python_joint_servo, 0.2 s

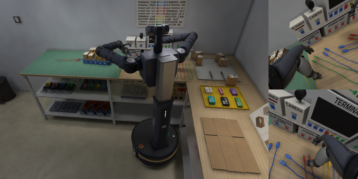R joints 106 53 -111 116 53 -68 106, 569 -214 167, 14 22 -97, 88 -47 2, 67, tips 15 6 124, 24 88 126, 6 88 125, -10 40 66, -22 39 59. L joints 98 38 -106 88 93 -40 28, 620 91 155, -11 -20 -97, -88 47 0, 88, tips 15 5 124, 24 -99 125, 6 -98 125, -10 -40 66, -21 -40 59. Torso joints 682. Base. Camera -1109 574 1091, 75 -24 -62, -32 -95 -3
right.servo_j([1.842, 0.924, -1.944, 2.027, 0.931, -1.189, 1.855])
right.gripper.move(0.067)
right.move_thumb(0.015, 0.006, 0.124)
right.move_index(0.024, 0.088, 0.126)
right.move_middle(0.006, 0.088, 0.125)
right.move_ring(-0.010, 0.040, 0.066)
right.move_little(-0.022, 0.039, 0.059)
left.servo_j([1.716, 0.655, -1.850, 1.544, 1.616, -0.706, 0.491])
left.gripper.move(0.088)
left.move_thumb(0.015, 0.005, 0.124)
left.move_index(0.024, -0.099, 0.125)
left.move_middle(0.006, -0.098, 0.125)
left.move_ring(-0.010, -0.040, 0.066)
left.move_little(-0.021, -0.040, 0.059)
torso.move(0.682)
base.move(0.000, 0.000, 0.000)

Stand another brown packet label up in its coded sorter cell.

right.servo_j([1.918, 0.975, -1.902, 2.043, 1.022, -1.262, 1.786])
right.move_middle(0.006, 0.087, 0.126)
right.move_little(-0.021, 0.039, 0.059)
left.servo_j([1.716, 0.655, -1.850, 1.545, 1.615, -0.706, 0.492])
left.move_ring(-0.010, -0.040, 0.065)
left.move_little(-0.021, -0.040, 0.060)
